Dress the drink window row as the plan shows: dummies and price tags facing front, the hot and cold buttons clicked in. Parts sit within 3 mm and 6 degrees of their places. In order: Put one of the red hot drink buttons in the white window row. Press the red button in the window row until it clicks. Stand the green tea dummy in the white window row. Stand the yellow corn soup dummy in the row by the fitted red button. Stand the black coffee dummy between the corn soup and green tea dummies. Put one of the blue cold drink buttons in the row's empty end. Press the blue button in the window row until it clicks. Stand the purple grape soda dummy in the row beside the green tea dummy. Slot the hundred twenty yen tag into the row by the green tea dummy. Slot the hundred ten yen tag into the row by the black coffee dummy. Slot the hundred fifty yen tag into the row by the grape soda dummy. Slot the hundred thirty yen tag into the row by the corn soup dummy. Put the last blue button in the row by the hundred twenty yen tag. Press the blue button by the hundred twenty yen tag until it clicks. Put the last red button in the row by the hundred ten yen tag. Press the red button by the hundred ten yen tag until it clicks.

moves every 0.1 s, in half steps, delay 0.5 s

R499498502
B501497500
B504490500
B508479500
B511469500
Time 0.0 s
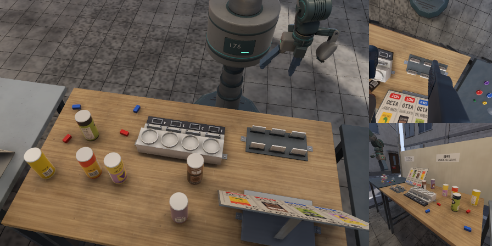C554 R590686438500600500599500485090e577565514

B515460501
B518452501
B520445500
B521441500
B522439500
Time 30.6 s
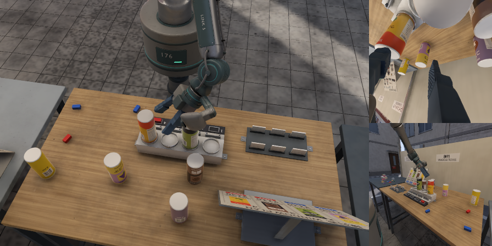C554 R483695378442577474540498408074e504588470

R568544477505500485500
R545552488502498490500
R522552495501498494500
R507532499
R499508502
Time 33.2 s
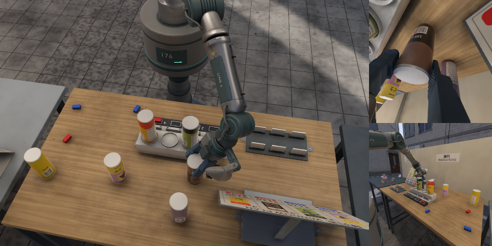C554 R506725357455588484533500406061e513626451

R466454482494486504500
R446458468492476507500
R436458459490472511500
R434458458490468513500
R437460464490466513500
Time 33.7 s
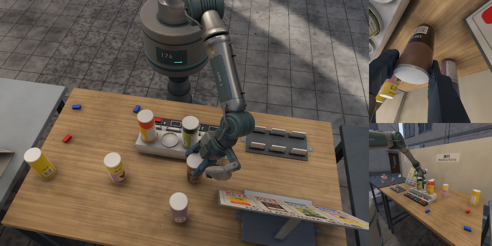C554 R505723357455588483534500406061e513625451

R442460468492464512500
R447462473494464513500
R449464476494466513500
R456464481494466513500
R458466485496466514500
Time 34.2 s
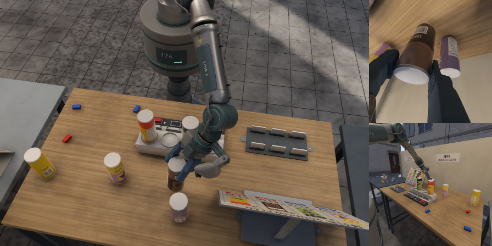C554 R490712347454582466556497417061e506616453

R464468492497464512500
R467470495498464513500
R471472500498466513500
R476476504498466513500
R480478510499464511500
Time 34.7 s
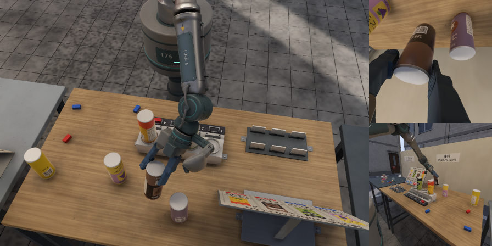C554 R477703339460574447581502441061e497607456

R484480515501464512500
R489480519501466512500
R493484523502466510500
R496488527502464510500
R501490531502464510500
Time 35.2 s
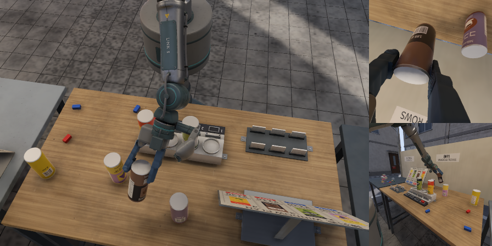C554 R470696338471569434595512471061e489598460

R504494537503464508500
R507494541503464508500
R509500546503462508500
R514500551504462506500
R516502554505464504500
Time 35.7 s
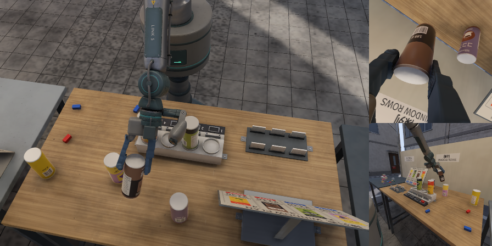C554 R468692343488569428597522505061e482591466

R518502555506464505500
R519504558506464505500
R523504559507462503500
R523506564507462503500
R523506564507462503500
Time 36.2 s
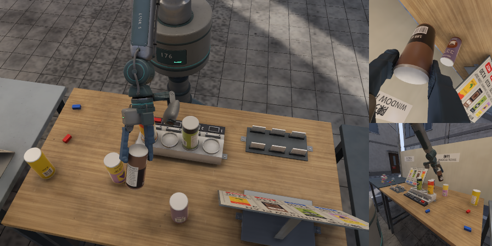C554 R471691355511571430586528542061e476584473

R525506565508464502500
R524508567511464501500
R525508565511464501500
R523512564513464502500
R523514559514464502500
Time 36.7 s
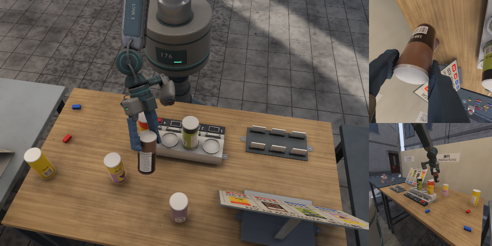C554 R476692370529575440568528568061e473580477

R521518554516464503500
R518520551518466504500
R514520551520468505500
R507522552519470507500
R498524550518472509500
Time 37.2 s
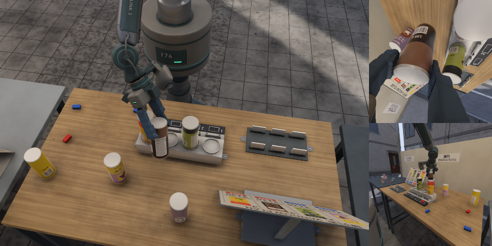C554 R482696387545580461540521589061e471578480

R495524538513478506500
R497524525509486504500
R500516513
hold
R501498503500500500500
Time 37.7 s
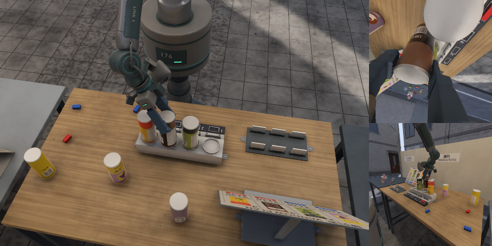C554 R486702401549587490510506599061e471581477

hold
hold
R501506503503498499500
R501514503504496500500
R501518503
R501514503
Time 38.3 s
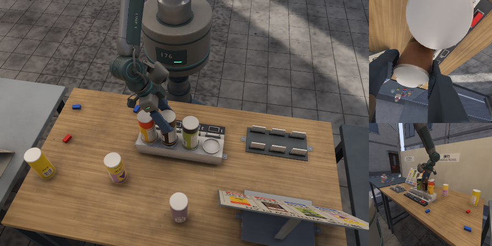C554 R485706405547588499501500600061e471584474

R501508503500500500500
hold
R501498503
hold
hold
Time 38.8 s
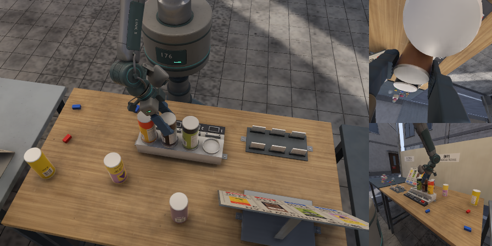C554 R485710405547588502499498600061e470586472

hold
R503498504
hold
hold
hold
R501498503500500500510
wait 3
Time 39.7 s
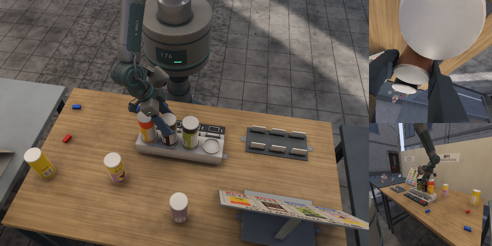C554 R485710405547588502499498600061e470587471

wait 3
R501498507
R492482507
R478454505
R471440504
R474444508
R487456523501502498491
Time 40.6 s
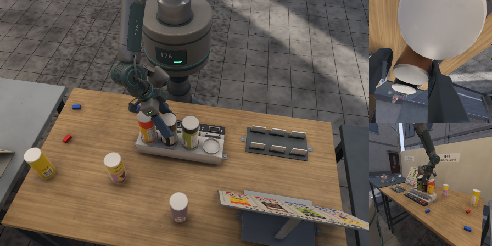C554 R485711405547588502499498600071e470587471

R507466545499506497500
R518478564497510496485
R518492570498512495500
R502514570499514493494
R481540568498516490500
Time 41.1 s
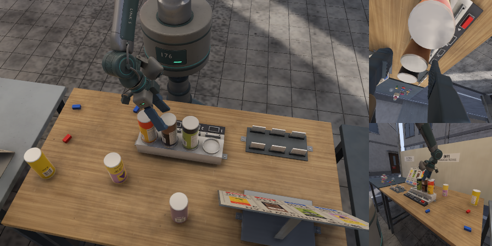C554 R480700407547588502499498600071e469582476

R460558565498518490500
R449570562499518493500
R445572556498518495500
R447570552499516497500
R445568547499516497500
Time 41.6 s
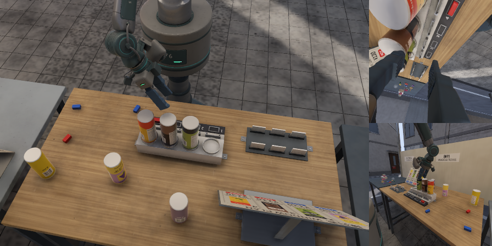C554 R482698424552585495511500599049e467572489

R443570542500516496500
R440574538500516496500
R438576537498516495500
R443570537497514496500
R452560532499512497500
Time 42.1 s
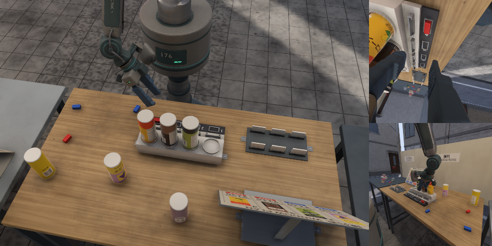C554 R470716438555582485526501597049e455578486

R468540520500510500500
R487516509
hold
hold
R502498501500500500500
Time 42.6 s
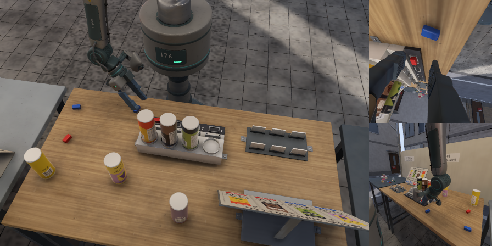C554 R453736449557578475540500592049e433593484

hold
hold
R512510497500498500497
R520522494501498498500
R516524494501498498500
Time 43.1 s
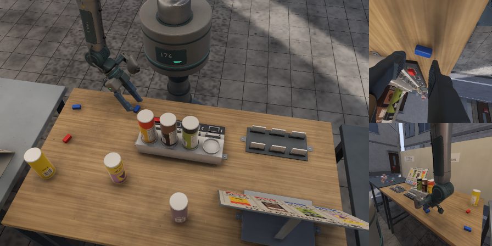C554 R449741451556578473544500590049e427598484

R508520497500498500480
R503510499
R501502498
hold
hold
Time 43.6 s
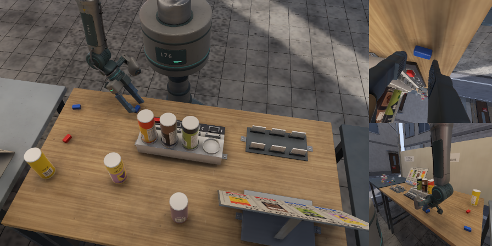C554 R451745450558577474543499590046e427602481

R501492498
R503482499
R504474502
R503472504
R501480503
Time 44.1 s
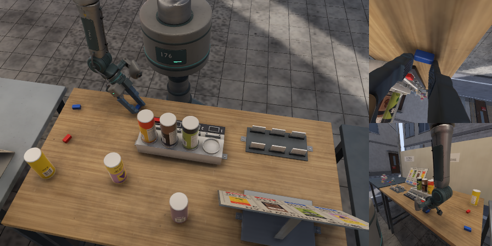C554 R451747450558577474542499591035e427603480

hold
hold
hold
R519494493498508499500
R538488485498516499500
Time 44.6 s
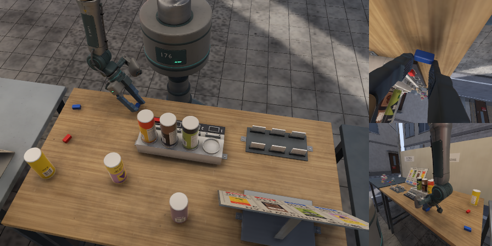C554 R451742449558577474542499591035e429599482

R549484481500520500500
R551482480500522500500
R550484479500524500500
R548484478500522500500
R549484481498522499500
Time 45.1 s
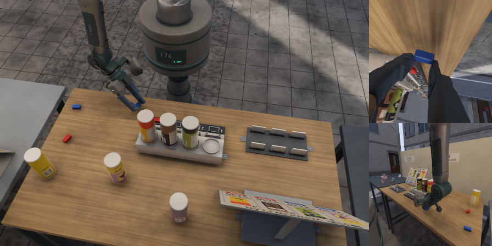C554 R455741448556577470547499588035e431598481

R549484481498522499500
R546482482500522500500
R547484480500520500500
R549484481497520501500
R549484481497522501500
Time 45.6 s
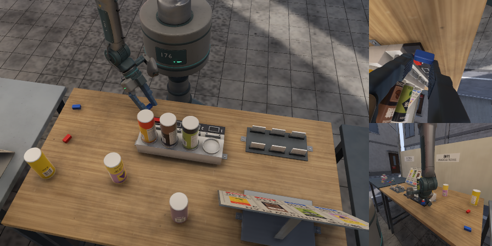C554 R466737442549578461563499577035e441593478

R549484481500522500500
R547484480500522500500
R541486479498520499500
R537488478499518502500
R536488471499520502500
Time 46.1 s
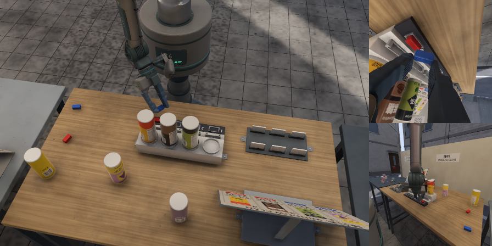C554 R479733436540577451578500563035e455589474

R538486467498522504500
R540488468498522504500
R543488474499522502500
R544490477498522499500
R545490479498522499500
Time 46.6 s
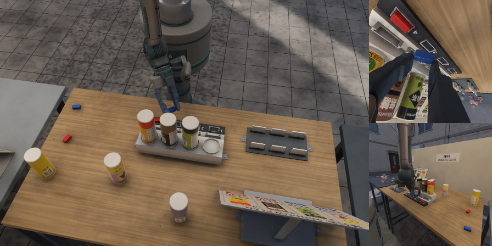C554 R490730429529578444589500547035e472585472

R547492485498522499500
R550496488498520499500
R551500491499520497500
R550504493499522497500
R548510496501522498500
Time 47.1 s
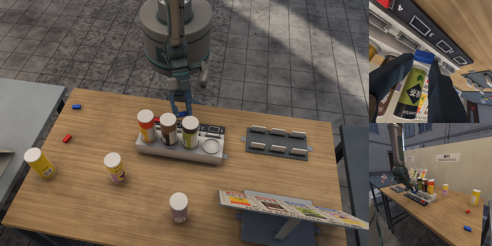C554 R502728421515578439596502527035e490583473

R548516496501520498500
R545520493499520497500
R541524488500520500500
R538526485500518500500
R535530486500518500500
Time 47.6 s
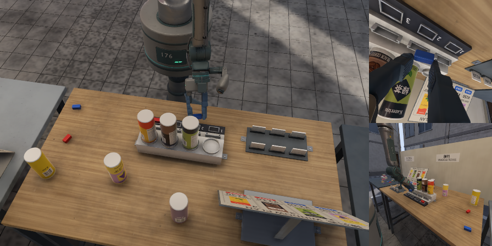C554 R516728418503577437600501506035e507584475

R528532491500514500500
R520530496498508499500
R507518499499504497500
R499504502
hold
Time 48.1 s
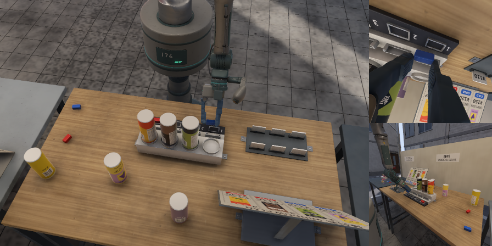C554 R528736414492578438599500487035e523591474

hold
hold
R499498502
hold
R497496501
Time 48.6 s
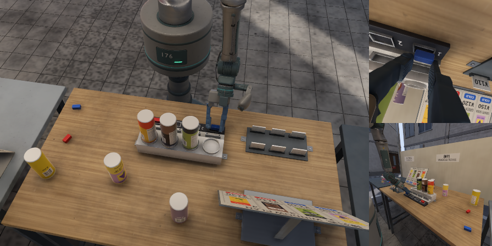C554 R531741413489578438598500481035e529598472

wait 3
R495500502500498500500
R492504503500496500500
R494508504
R496508503500500500510
R499504502500500500508
hold
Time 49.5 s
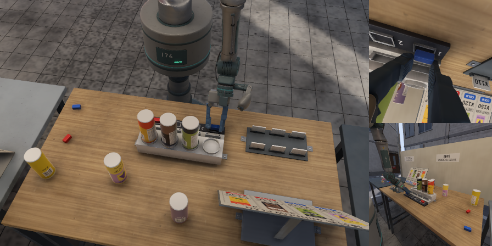C554 R531741413489578438598500482035e529598472

hold
R498494504
R501476503
R501460503
R480470510
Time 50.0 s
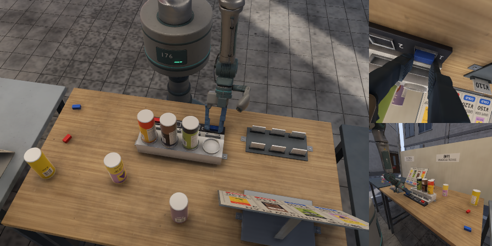C554 R531743413490578438599500483038e528600470

R458492518
R465508514
R486514507
R499516502
R501514503
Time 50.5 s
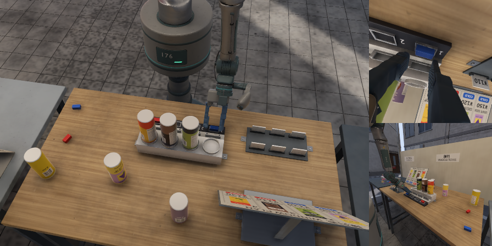C554 R531739413490578438599500483043e527596473

R501516503
R501520503
hold
hold
R501492503
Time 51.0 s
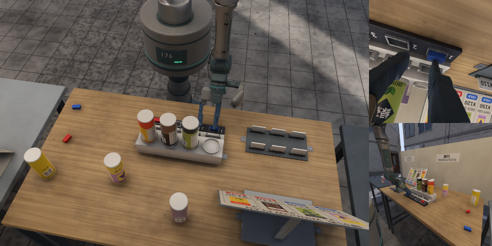C554 R525740415490578438599500483043e525596471

R501462503503500499510
R499424502
R497402505498500499519
R497398505
R499404502500500500506
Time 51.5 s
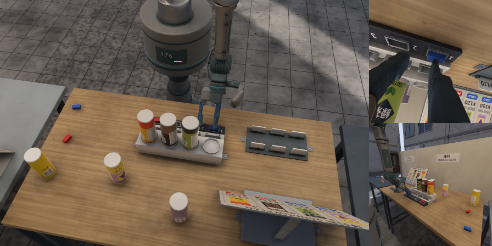C554 R525741415490577438599500483043e525596471

R496418498
R492432494499502502506
R487434485499506502500
R482432474497508501504
R469438457496512500500
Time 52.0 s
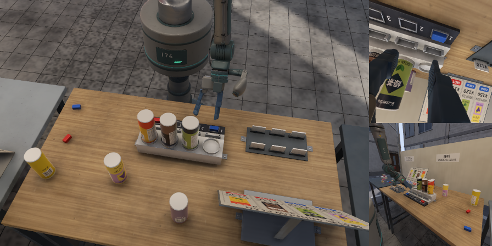C554 R525719415490577438599499483066e517578486

R457448442495516502500
R442464431494522504500
R431478426494524504500
R423488428494526504500
R419492433494526504500
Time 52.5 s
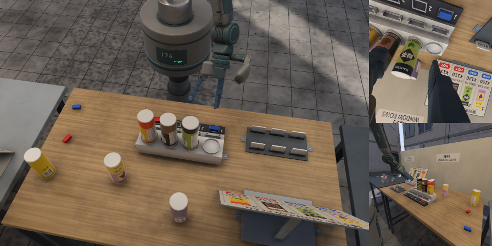C554 R523702412487577438598500480078e511570495

R414494438496526503500
R411494440496526503500
R408496448498526504500
R405500453498526504500
R403502457499528502500
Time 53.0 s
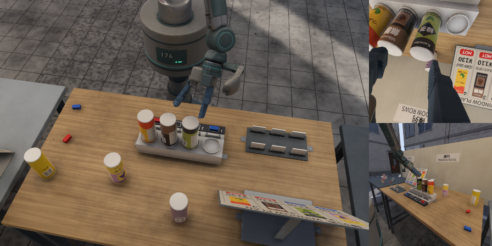C554 R507694393473574438592501461078e506572489

R402506460500528500500
R403518466501526498500
R405530471502524496500
R413544474502522496500
R422554479501518494500
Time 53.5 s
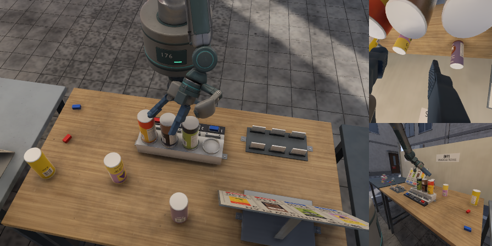C554 R482694377457572446579503439078e499579478

R439554484499514493500
R456544490498510495500
R479524497
R495506502
hold
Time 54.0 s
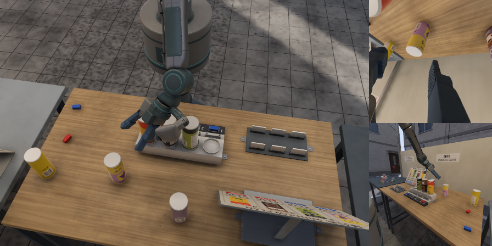C554 R457701367447575460563502422078e489591466

hold
hold
hold
R489514495
R478530485
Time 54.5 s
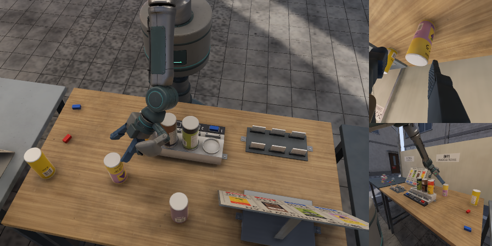C554 R447711364447577464556500417078e484599460

R471540482
R471538482
R474532485
R478526490
R483520494
R486514496500498500480
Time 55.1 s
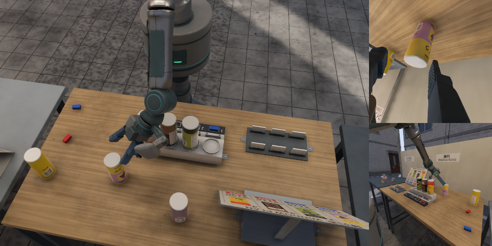C554 R445715363447577464556500417078e483602458

R491506500
R495500506
hold
hold
hold
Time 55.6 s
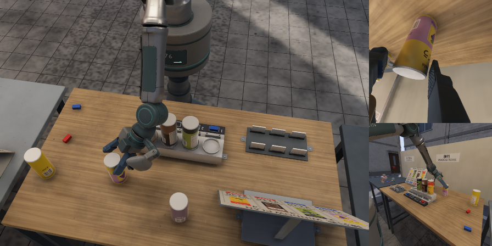C554 R438724358447577464556500417078e479611454

R499498502500500500495
hold
hold
R501498503
hold
hold
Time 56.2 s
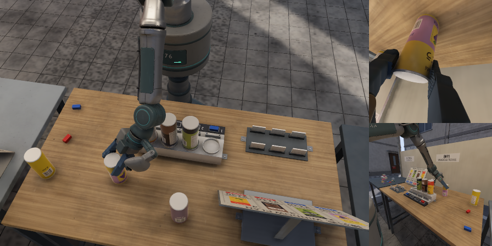C554 R437725358447577464557500418061e478611453

hold
hold
hold
R503498504
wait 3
R504478502500498500500
R512458497500494500500
R536446490500484500500
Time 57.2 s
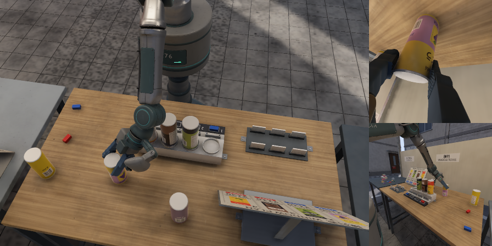C554 R437725358447577464557500418061e478611453

R557448483503474499500
R568450477503466499500
R571454476502464501500
R568460479501462503500
R566466482499462502500
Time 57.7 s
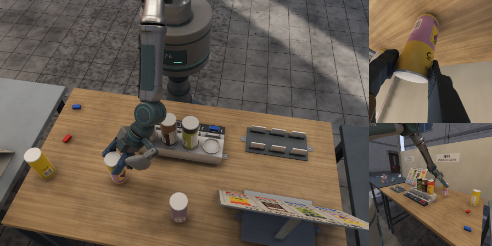C554 R438721358448577462559500419061e479608455

R561468487499462502500
R559470492498464504500
R558474494496464505500
R558478499496464503500
R558482503498462504500
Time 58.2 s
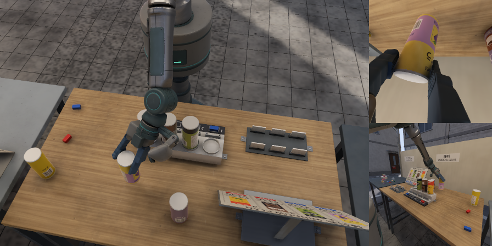C554 R457708351462577449583503444061e485598460

R558486508498462504500
R558488512496464503500
R558490518498464504500
R557494525498462504500
R558498532499462502500
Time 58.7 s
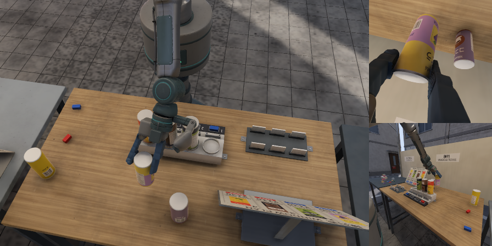C554 R474701348480575437597505475061e487592465

R559504539500462500500
R560504542500464500500
R557504547502464501500
R557506553502462501500
R557508558503462499500
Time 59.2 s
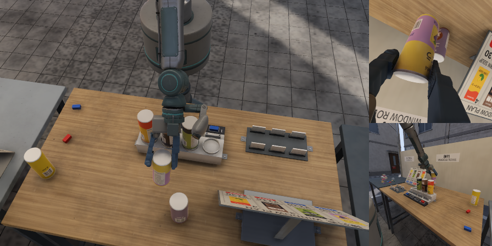C554 R489699351498573432599509507061e489589468

R555506561504462497500
R553506565505462498500
R551506570505464498500
R549506574506464496500
R547504578508462497500
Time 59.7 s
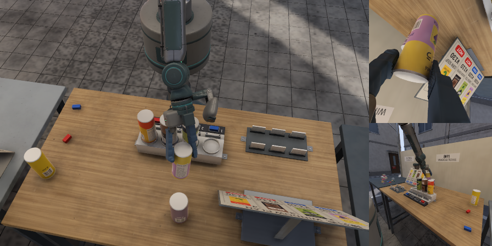C554 R505700361521574436591510541061e489585471

R542506580508464497500
R535510576506468496500
R524516558506476496500
R514518535505486498500
R506512516503494499500
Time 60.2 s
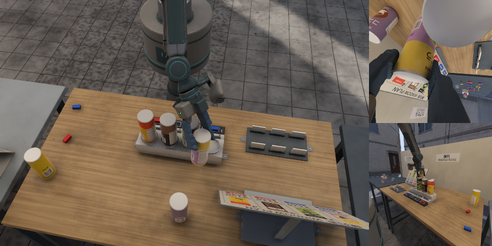C554 R521702380544576452569506572061e490581475

hold
R498498504
hold
hold
R497506501500498500500
